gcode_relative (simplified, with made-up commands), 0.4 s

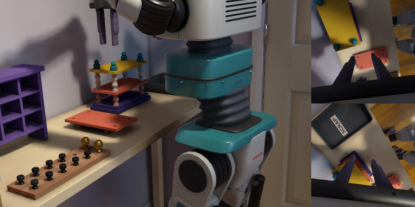R 439 -218 280, -1 0 -100, -83 55 1, 52. L 457 31 288, -1 1 -100, -100 -4 1, 52. Base. Camera -673 1049 510, 64 -71 -29, -75 -66 -4

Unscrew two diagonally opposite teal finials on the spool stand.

T1 G91 G1 X26.8 Y7.7 Z-4.5 A0.0 B-0.1 C-41.7 S51.8
T2 G91 G1 X35.2 Y-9.1 Z-13.3 A-0.3 B0.2 C-31.9 S51.6
